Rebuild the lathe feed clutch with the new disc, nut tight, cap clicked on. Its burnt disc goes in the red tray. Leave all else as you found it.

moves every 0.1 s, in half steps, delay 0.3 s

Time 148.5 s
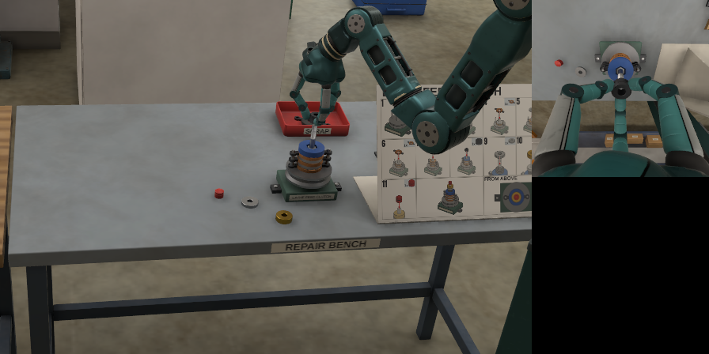C531 R549719680500600500595500469022t500481651i519511652m485509651e605696634

R500500498t501523487i468480476m530486480
R500502498t501523487i468480476m530486480
R500506498t501523487i468480476m530486480
R500510500t501523487i468480476m530486480
R500510500t501523487i468480476m530486480
R500506500t501523487i468480476m529486480
Rt501523487i468480476m529486480
Rt501523487i468480476m529486480
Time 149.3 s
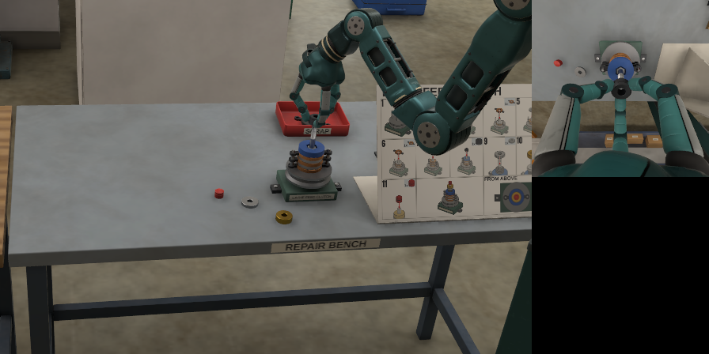C531 R549721680500600500595500469022t500481651i519511652m485509651e606697634

R500500500t501523487i468480476m529487481
Rt501523487i468480476m529487481
R500506500t501523487i468480476m529487481
R500516500t501523487i468480476m529487481
R500526500t501523487i468480476m529487481
R500530500t501523487i468480476m529487481
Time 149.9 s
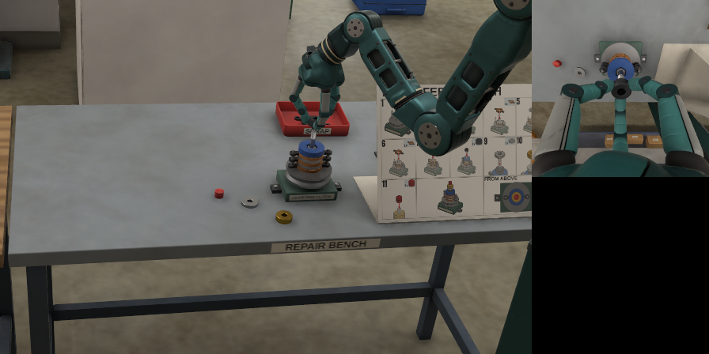C531 R549722680500600500595500469023t500481651i519511652m485509651e606697633

R500530498t501523487i468480476m529487481
R500528498t501523487i468480476m529487481
R500520500t501523487i468480475m529487481
Rt501523487i468480476m529487481
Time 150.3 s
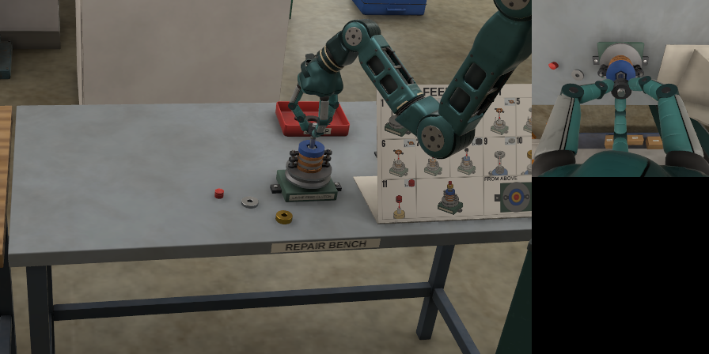C531 R549728679500600500595500469023t500481651i519511652m485509651e608698632

R502506500t501523487i469480476m529487481
Rt501523487i469480476m529487481
Rt501524487i469480476m529487481
Rt501523487i469480477m529487481
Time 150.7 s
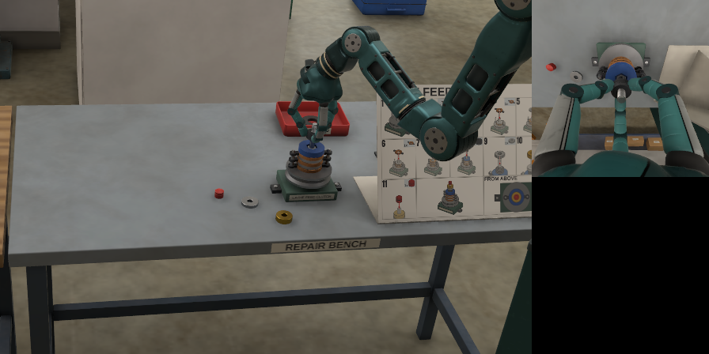C531 R549730679500600501595500469022t500480651i519511651m485509651e609698631

R502504501t501523487i469480477m529487481
Rt501523487i469480477m529487482
R502504501t501524487i469480477m529487482
Rt501524487i469480477m529487482
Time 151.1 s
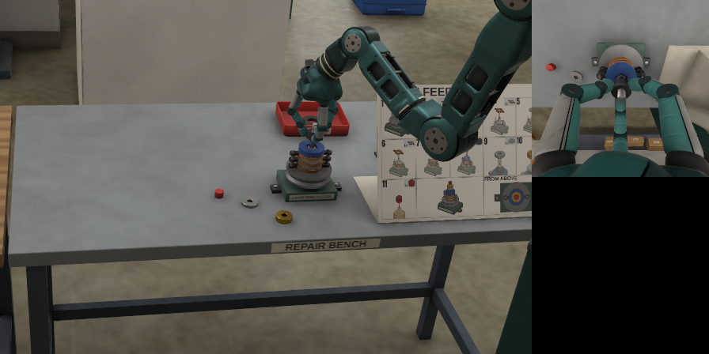C531 R549730679500600501595500469022t500480651i519511651m485509651e609698631

R502500500t501518491i475483483m523491487
Rt501516492i477484485m520493489
Rt501516492i476483483m520493489
Rt501517492i476483483m520493489
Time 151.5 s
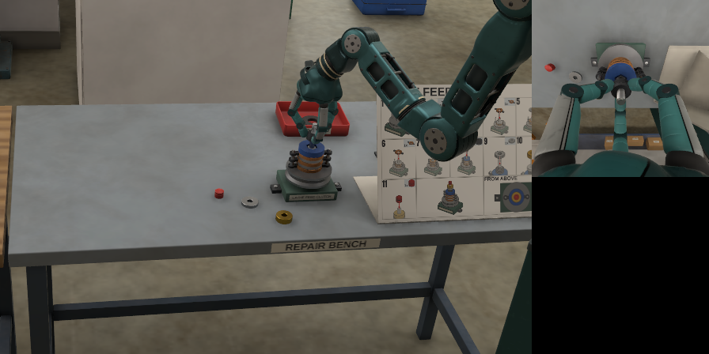C531 R549730680500600500595500469023t500480651i519511651m485509652e609698631

Rt501517492i476483484m520493489
Rt501517492i476483484m521493489
R500504500t501517492i476483484m521493489
R500514500t501517492i476483484m520493490
R500520500t501517492i476483484m520493490
R500520500t501517492i476483484m520493490
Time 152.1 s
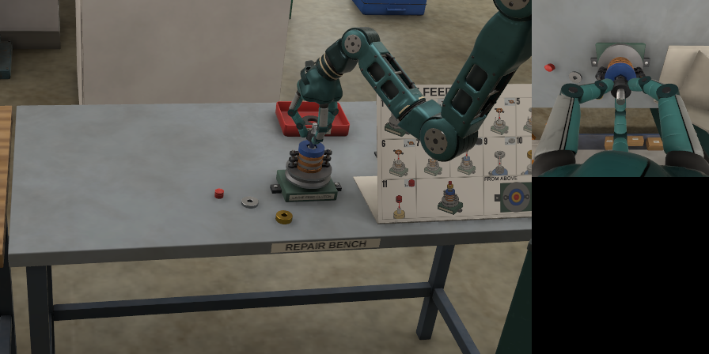C531 R549730680500600500595500469023t500480652i519511651m484509652e609698631

R502514500t501509496i487491493m511496495
R502508500t500499500i499500500m501500500
Ri501500500m499500500
Rt500499500i501501500m499501500
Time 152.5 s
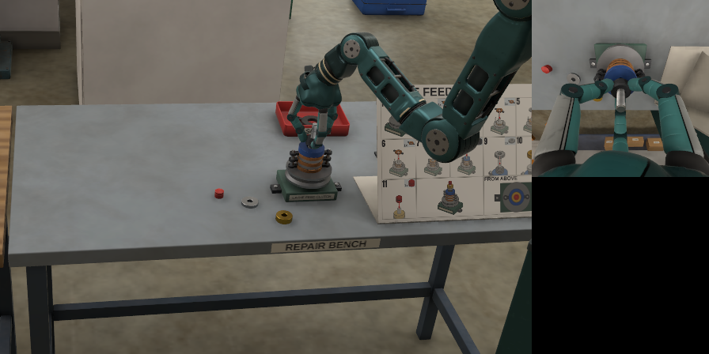C531 R549734680500600500595500469023t500480652i519511651m484509652e610698630

Rt500499500i501501500m498501500
Rt500498500i502501500m498501500
Rt500495500i504502500m494504500
Rt500494500
Rt500497500m495503500
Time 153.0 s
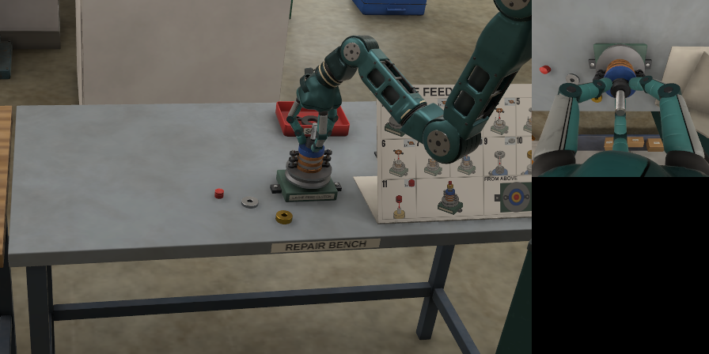C531 R549735679500600500595500469029t500477652i521512652m482510652e610698630

hold
R498488500t500495500i505503500m494503500
R498468500t500493500i506504500m494504500
R498444500
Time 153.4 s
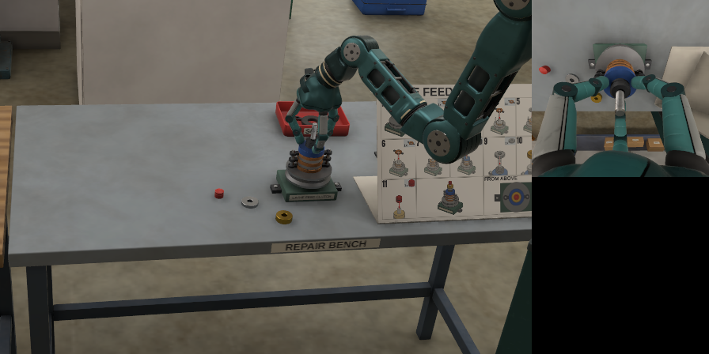C531 R549735679500600500595500469040t500471652i524514652m476514652e610698630

R500426500
R497426497
R490444494500498500500
R474468486498494500500
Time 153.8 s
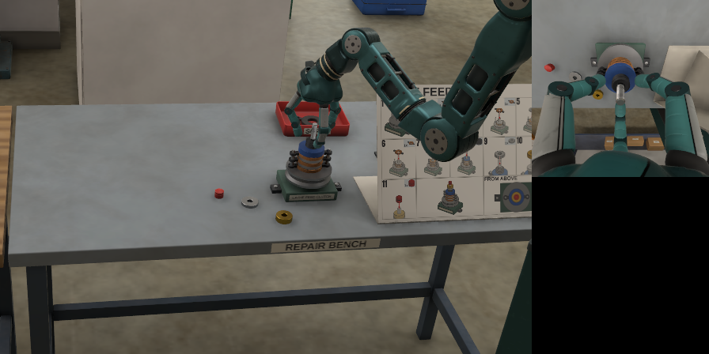C531 R549727680500600500595500469053t500465652i530517652m470517652e607697632

R452486472498486500500
R429496459500480500500
R414500450500476500500
R410508447500474500500
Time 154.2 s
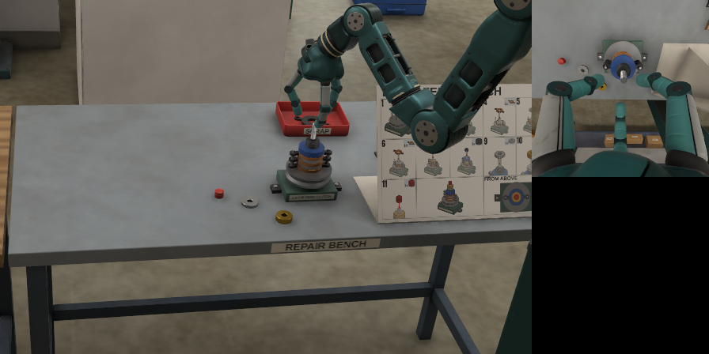C531 R546717677500600500596500471054t500465652i531518652m470517652e602695635

R414520450500474500500
R429540459500476500500
R448562469499480502500
R469584481499482502500
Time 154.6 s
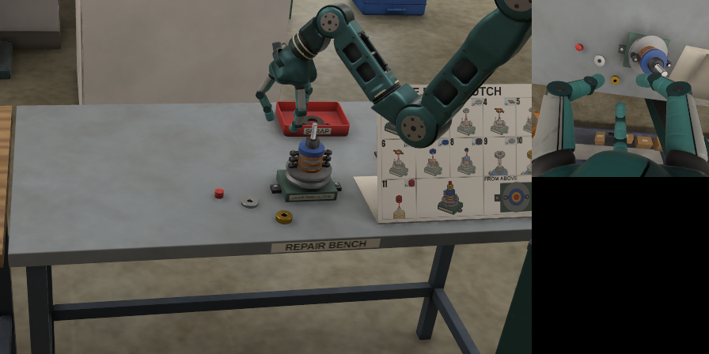C531 R528718667501600500599499489054t500465652i531518652m470517652e593692634

R488602493500486502500
R498608499500488502500
R502610501500490502500
R502594501500492502500
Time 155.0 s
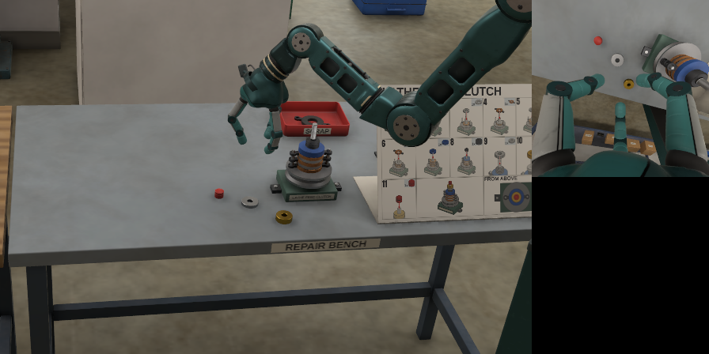C531 R518731661501600500600499503054t500465652i531518652m470517652e592693632

R502570501500494502500
R502542501
R502518501
hold
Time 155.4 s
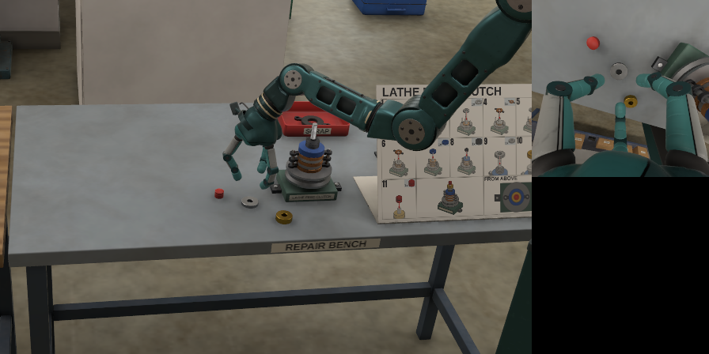C531 R518752661501600500599499510054t500465652i531518652m470517652e593693632

hold
hold
R496514501t500501500i498499500m503498499
R492530500t500509498i489494497m512493496
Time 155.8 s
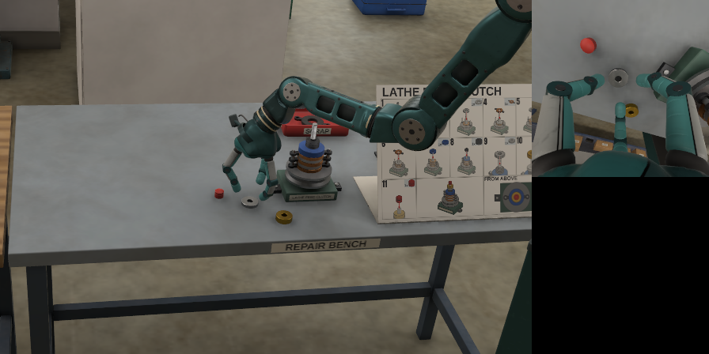C531 R518756661500600500599500511054t500465652i531518652m470517652e594693632

R492536500t500502500i498499500m503498500
R496532501t500510497i489494496m511494496
R500520500t500497501i504502502m494503502
hold
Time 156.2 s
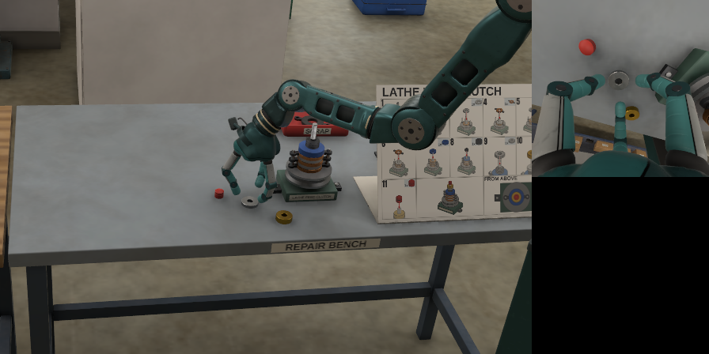C531 R517760661500600500599500511042t500469651i525515651m476514650e592693632

hold
R500500500t500501501i499499501m501499501
Rt500504500i496498500m504498500
Rt500505500i495497500
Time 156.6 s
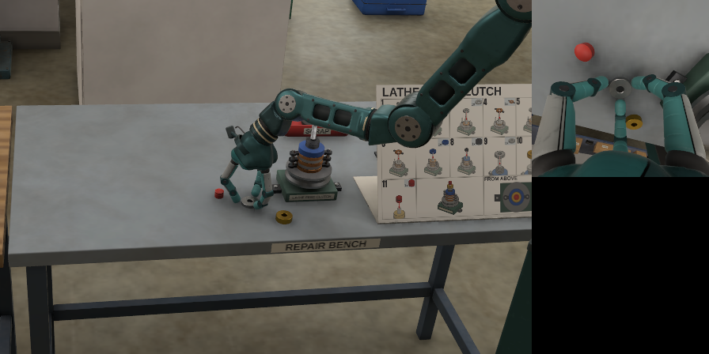C531 R517763661500600500599500511046t500468652i527516652m473516652e592692633

Rt500505500i495497500m504497500
Rt500505500i495497500m504498500
Rt500505500i495497500m504498500
Rt500502500i499500500m501500500
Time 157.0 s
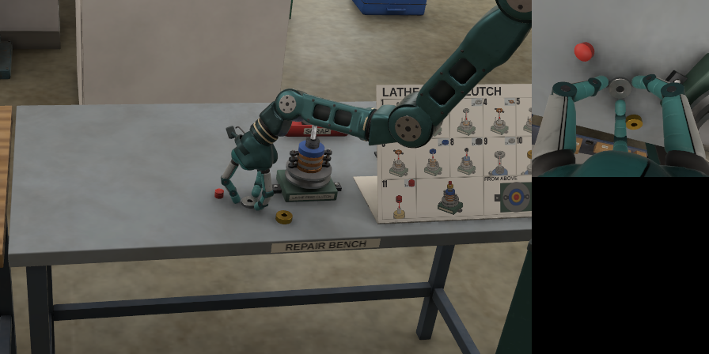C531 R517763661500600500599500511039t500472652i524514653m476514652e592692633

Rt500508497i489494495m511494496
Rt500505498i492495496m508496497
Rt500506498i491495497m508495497
hold
Rt500503499i494496498m506497498
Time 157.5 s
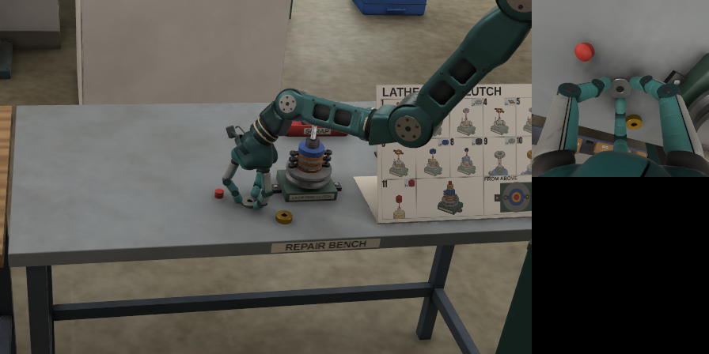C531 R517763661500600500599500511032t500476653i521512653m478513653e592692633

Ri493496497m507496497
Rt500503499i492495496m508495496
Ri491495496m509495496
Rt500504498i490494495m511494495
Rt500505497i488493494m512493494
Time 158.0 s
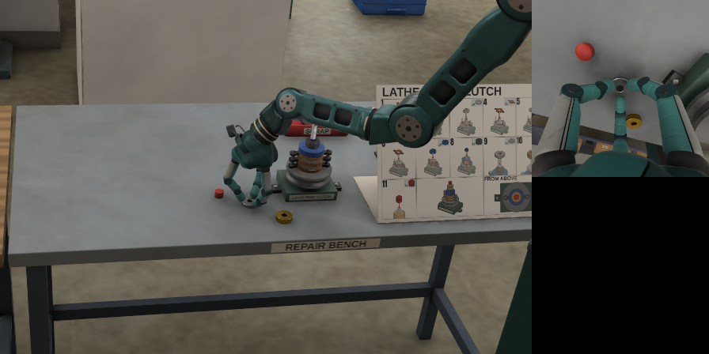C531 R517763661500600500599500511023t500482650i517510652m481511652e592692633

Rt500506497m513493494
Rt500507497i486492493m514492493
Rt500508497i485492492m515491493
Rt500508496i484491491m516491492
R500502500t500509496i483490491m517490491
R500496500t500510495i482490490m518490490
R500486500t500511495i481489489m519489490
R500472500500502500500t500512494i480489488m520489489
R500446500500504500500i479488488m521488488
R500420498500506500500t500513493i478488486m522487487
R500398500500508500500t500514493i477487486m523487486
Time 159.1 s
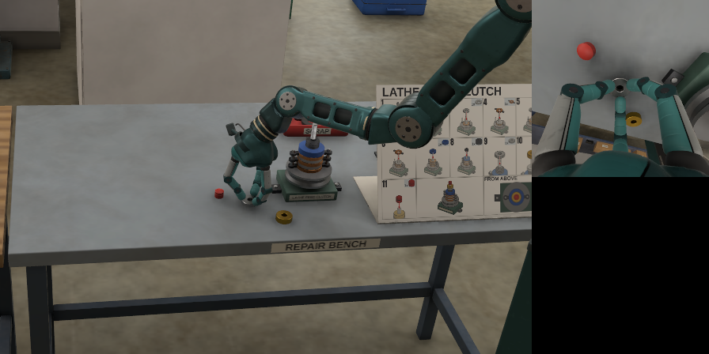C531 R517760661500600500599500511023t500482650i517510652m481511652e592693632

R500390500500508500500t500515492i477486485m524486485
R502386501500510500500t500516492i476486484
R507390504500512498500t500516491i475485483m526485483
R520402514500514498500t500517491i474485482
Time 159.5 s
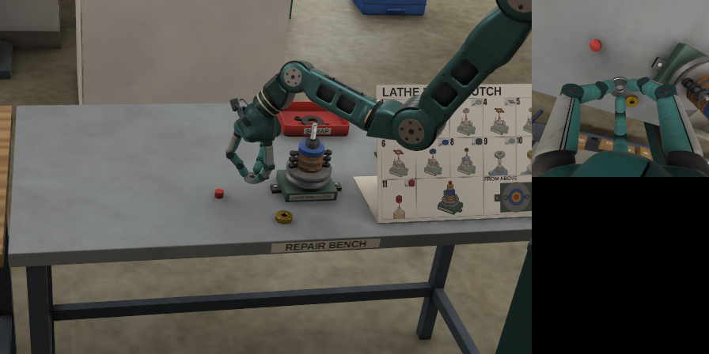C531 R517740661499600500600501506023t500482650i517510652m481511652e593693632

R537420524500516498500t500518490i473484481m527484482
R560444535500520498500t500519489i472484480m528484480
R579464547498524499500i471483479m529483480
R593484554498526499500t500520488i470483478m530483479
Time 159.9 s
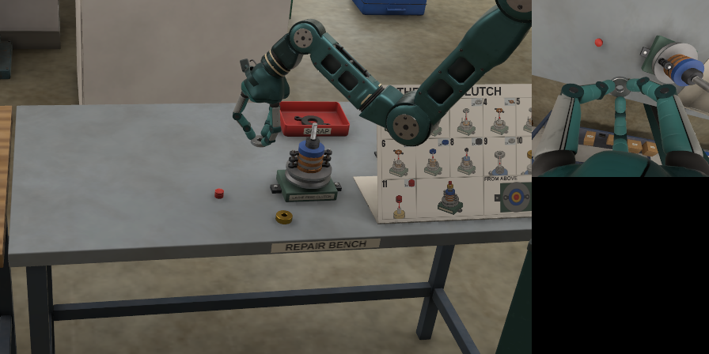C531 R521720664500600501600500496023t500482650i517510652m481511652e591692634

R595494556500526500500
R583500548502524500500
R564504538501520498500
R540512523500512498500
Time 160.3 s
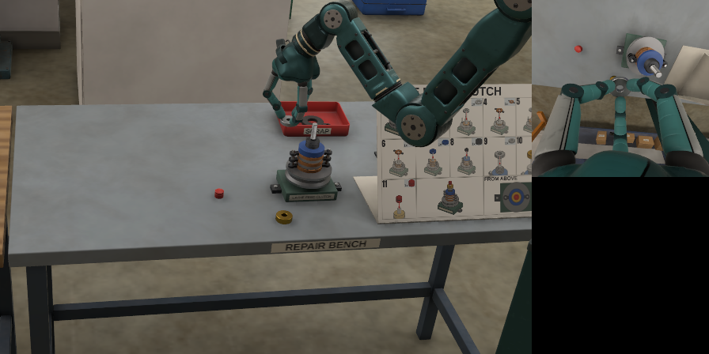C531 R539715674499600500598501478023t500482650i517510652m481511652e599694636

R519518512
R507516504
hold
hold
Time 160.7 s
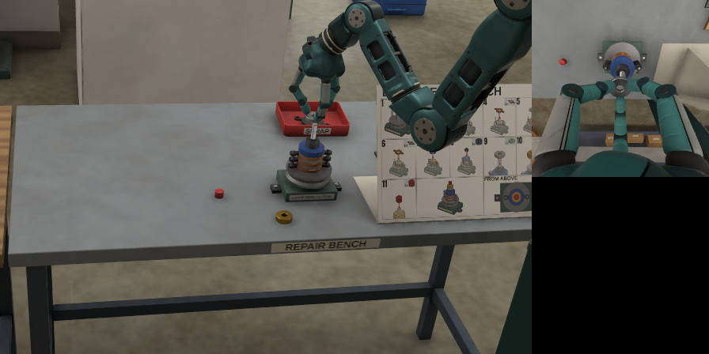C531 R549717680499600500595500468023t500482650i517510652m481511652e605696635

hold
R500500500
R500502502
R500506502
R500510502
R500510500
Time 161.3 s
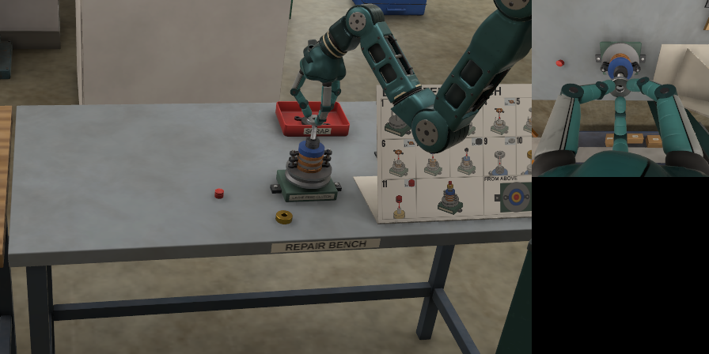C531 R549718680500600500595500469023t500482650i517510652m481511652e605696635

R502508500
hold
hold
R498500500
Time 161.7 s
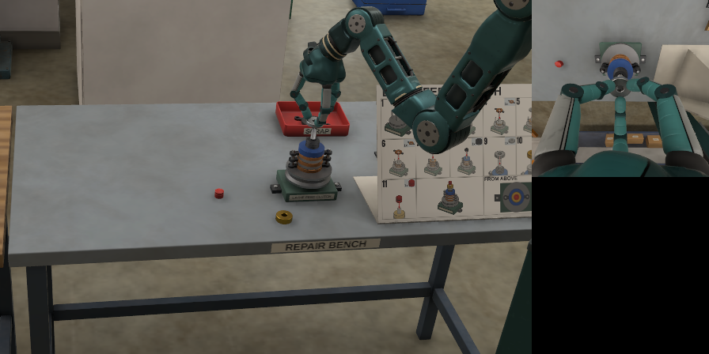C531 R549720680500600500595500469023t500482650i517510652m481511652e606697635

hold
R500502500
R500510500
R500522500
R500528500
